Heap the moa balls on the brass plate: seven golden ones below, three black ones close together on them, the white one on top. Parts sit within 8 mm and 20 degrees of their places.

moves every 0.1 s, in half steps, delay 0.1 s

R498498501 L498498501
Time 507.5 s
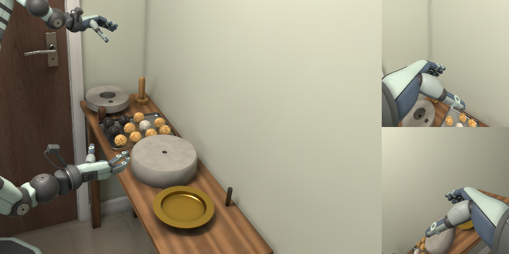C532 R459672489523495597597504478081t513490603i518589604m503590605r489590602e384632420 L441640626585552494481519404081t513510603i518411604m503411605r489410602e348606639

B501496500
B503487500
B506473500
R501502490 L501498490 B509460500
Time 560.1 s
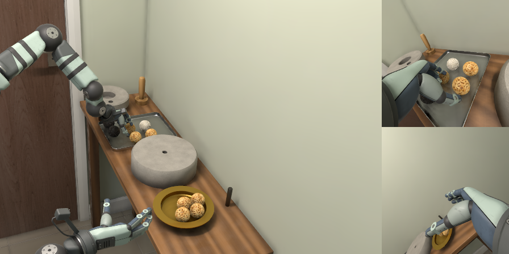C532 R477672435523495597597504477081t513490603i518589604m503590605r489590602e402632365 L461728607550586500491505401041t512498604i512424605m505463562r492466555e394635592

hold
hold
hold
L501498498
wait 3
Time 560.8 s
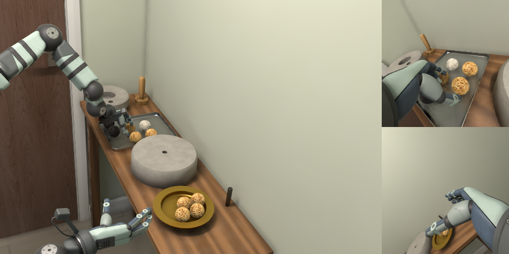C532 R477672435523495597597504477081t513490603i518589604m503590605r489590602e402632365 L461728606550586500491505401041t512498604i512424605m505463562r492466555e394635592

L511514499t500496500i500503500
L523530498502500501500t500494500i500505500
L523534498
L517526498t500495500i500505500
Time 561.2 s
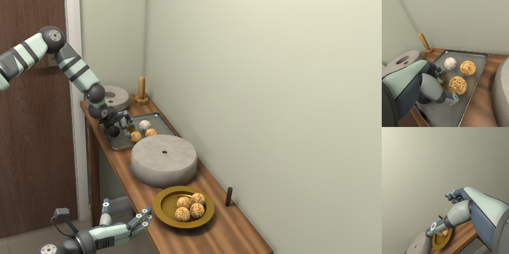C532 R477672435523495597597504477081t513490603i518589604m503590605r489590602e402632365 L464732606550586500491506401036t512494604i513428605m505463562r492466555e400638589

L510516501t500496500i500505500
L504510501t500496500i500505500
Lt500496500i500505500
Lt500501500i500502500
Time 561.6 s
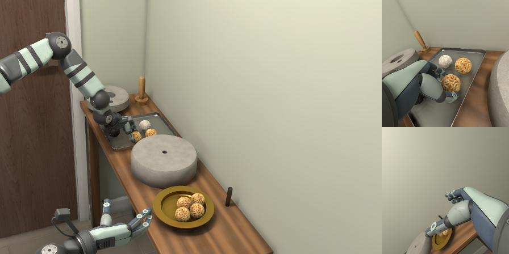C532 R477672435523495597597504477081t513490603i518589604m503590605r489590602e402632365 L466736606550586500491506401029t512490604i513433605m505463562r492466555e402640588

Lt500497500i500504500r500500499
Lt501495500i501506499m500500497r500500497
Lt501493500
L498500499t500493500i500506500
Li500506500m500500497r500500498
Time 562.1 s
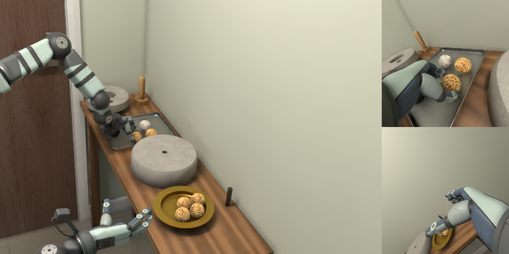C532 R477672435523495597597504477081t513490603i518589604m503590605r489590602e402632365 L466736606550586500491506401028t513489604i513434605m505463560r492466553e402640588

Lr500500498
L498498499m500500497
L500482500
L501462498r500499499
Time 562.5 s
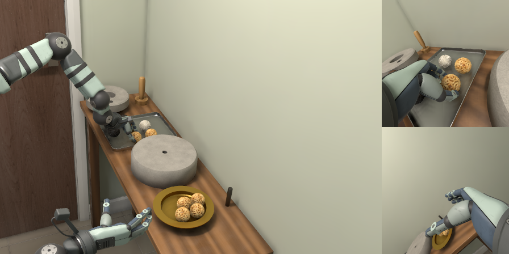C532 R477672435523495597597504477081t513490603i518589604m503590605r489590602e402632365 L466736606550587500491506401027t513488605i512434606m505463557r492466551e401640588

L503438490500504500500
L507422483500508500500
L517412467500512500500
L528410452500516500500
